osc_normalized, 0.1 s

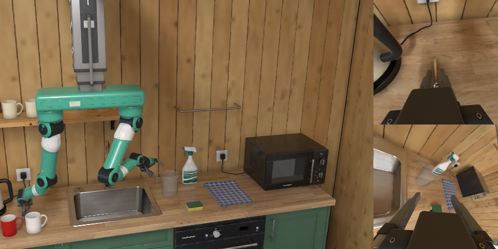R 170 -375 1191, 59 -60 -54, -23 -76 60, 80. L 351 379 937, 72 3 -69, 4 -100 0, 21. Base. Camera -2209 166 2259, 91 -28 -31, -28 -96 2

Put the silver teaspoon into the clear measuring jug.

[0.000, 0.000, 0.000, 0.000, 0.000, 0.000, -1.00, 0.001, 0.000, -0.004, 0.000, 0.000, 0.000, 0.47, 0.000, 0.000, 0.000]
